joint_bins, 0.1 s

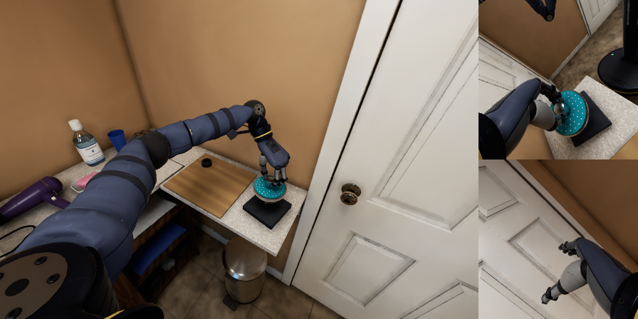R joints 30 33 15 137 4 -78 101, 519 -396 473, 98 22 2, 21 -96 18, 96, tips 15 -12 123, 21 106 124, 4 106 125, -13 107 122, -28 104 102. L joints 79 42 -76 68 117 -86 -81, 573 221 149, 1 0 -100, 27 96 0, 20, tips 16 -30 124, 24 -64 125, 6 -65 125, -10 -42 56, -22 -42 51. Torso joints 723. Base. Head 33 38. Camera 123 48 598, 66 43 -61, 55 -84 0

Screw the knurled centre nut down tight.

129 128 128 128 128 128 128 255 128 128 128 128 128 128 128 128 128 128 128 128 128 128 128 132 120 123 117 129 115 106 18 128 132 129 128 126 128 128 126 128 128 128 128 128 128 128 128 128 128 128 128 128
